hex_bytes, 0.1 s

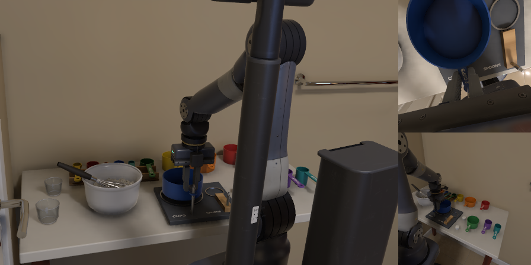R 16 563 1093, 0 100 -1, 95 0 30, 15. Base. Camera 1491, 2 35 94, 100 -7 0

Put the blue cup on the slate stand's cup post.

7FF804820800800800EC5800800800
